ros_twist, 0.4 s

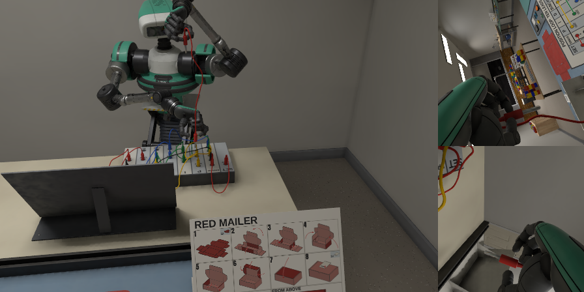R 588 251 266, 84 29 -46, -35 94 -5, 19, tips 17 23 106, 17 71 108, 6 43 74, -10 40 66, -21 39 59. L 577 228 625, 63 64 -44, -72 70 0, 2, tips 16 -34 107, 18 -57 109, 7 -46 63, -10 -43 55, -22 -42 51. Base. Camera 1843 513 924, -87 -12 -48, -14 99 0

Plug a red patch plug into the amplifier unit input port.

right_twist: {linear: {x: 0.022, y: 0.010, z: 0.003}, angular: {x: 0.00, y: 0.00, z: 0.00}}
right_gripper: {position: 0.011}
right_thumb: {thumb_x: 0.001, thumb_y: 0.002, thumb_z: 0.000}
right_index: {index_x: 0.001, index_y: -0.015, index_z: 0.000}
right_middle: {middle_x: 0.000, middle_y: 0.000, middle_z: 0.000}
right_ring: {ring_x: 0.000, ring_y: 0.000, ring_z: 0.000}
right_little: {little_x: 0.000, little_y: 0.000, little_z: 0.000}
left_twist: {linear: {x: 0.000, y: 0.000, z: 0.000}, angular: {x: 0.00, y: 0.00, z: 0.00}}
left_gripper: {position: 0.000}
left_thumb: {thumb_x: 0.001, thumb_y: 0.004, thumb_z: 0.002}
left_index: {index_x: 0.000, index_y: -0.005, index_z: 0.003}
left_middle: {middle_x: 0.000, middle_y: 0.000, middle_z: 0.000}
left_ring: {ring_x: 0.000, ring_y: 0.000, ring_z: 0.000}
left_little: {little_x: 0.000, little_y: 0.000, little_z: 0.000}
cmd_vel: {linear: {x: 0.000, y: 0.000}, angular: {z: 0.000}}
